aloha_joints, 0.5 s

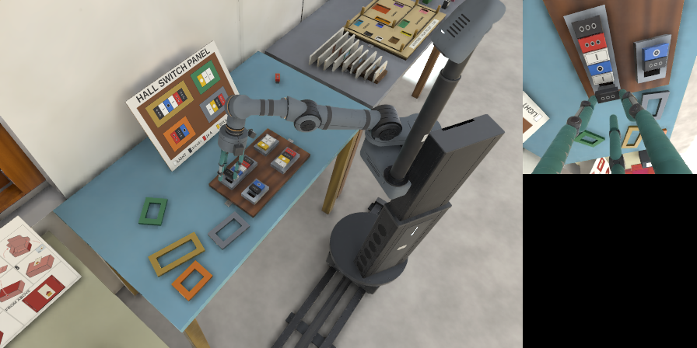R joints -74 3 73 12 -135 -101 134, 213 717 1042, -16 26 -95, -52 -84 -14, 51. Torso joints 840. Base. Camera -592 906 2219, 53 -22 -82, -36 -93 1
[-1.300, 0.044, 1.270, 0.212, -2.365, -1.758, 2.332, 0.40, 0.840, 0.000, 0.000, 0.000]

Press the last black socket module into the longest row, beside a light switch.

[-1.210, -0.074, 1.260, 0.262, -2.396, -1.697, 2.324, 0.31, 0.841, 0.000, 0.000, 0.000]
